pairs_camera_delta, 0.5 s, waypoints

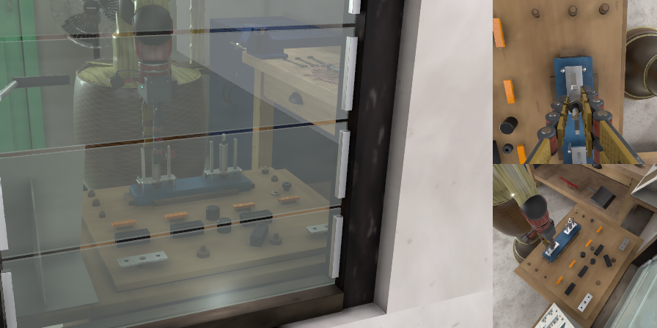R -198 -24 1441, -2 94 35, -38 -33 86, 16. Base. Camera 596, 2 -94 -34

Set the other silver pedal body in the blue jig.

position x=+0 y=+1 z=+0 grip=+11 | base forward=+0 left=+0 turn_left=+0.0
